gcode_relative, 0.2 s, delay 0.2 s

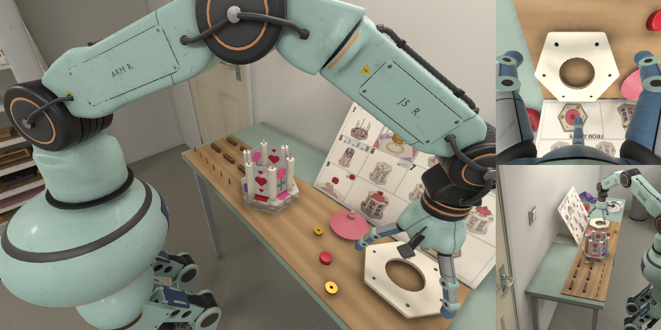R 412 -489 72, -1 0 -100, 50 87 0, 142, tips 0 -91 142, 78 46 141, -78 45 142. Base. Camera 28 -536 513, 44 69 -58, 81 -58 -7

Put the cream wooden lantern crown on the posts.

G91 G1 X0.0 Y-0.1 Z-0.7
